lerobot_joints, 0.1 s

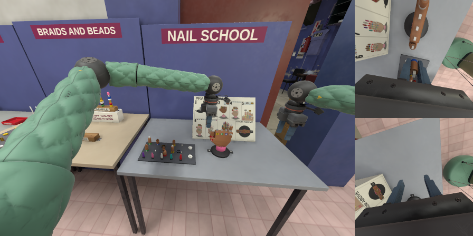R joints 107 47 -101 97 -79 90 -56, 811 -265 181, 0 0 -100, -97 -25 0, 53. L joints 115 34 -109 102 109 -81 -11, 765 88 191, 0 0 -100, -96 -27 0, 17. Torso joints 488. Camera 144 32 521, 84 32 -44, 35 -94 0
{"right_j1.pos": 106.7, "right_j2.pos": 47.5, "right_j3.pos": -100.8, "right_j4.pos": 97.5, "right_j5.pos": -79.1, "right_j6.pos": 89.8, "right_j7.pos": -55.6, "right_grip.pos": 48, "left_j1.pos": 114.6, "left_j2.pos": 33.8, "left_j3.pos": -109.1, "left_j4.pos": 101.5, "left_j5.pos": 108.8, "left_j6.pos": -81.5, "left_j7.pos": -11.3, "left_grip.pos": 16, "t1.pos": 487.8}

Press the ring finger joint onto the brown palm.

{"right_j1.pos": 106.8, "right_j2.pos": 47.5, "right_j3.pos": -100.8, "right_j4.pos": 97.5, "right_j5.pos": -79.1, "right_j6.pos": 89.9, "right_j7.pos": -55.6, "right_grip.pos": 48, "left_j1.pos": 114.3, "left_j2.pos": 28.5, "left_j3.pos": -107.7, "left_j4.pos": 96.6, "left_j5.pos": 110.2, "left_j6.pos": -82.0, "left_j7.pos": -10.6, "left_grip.pos": 0, "t1.pos": 486.9}
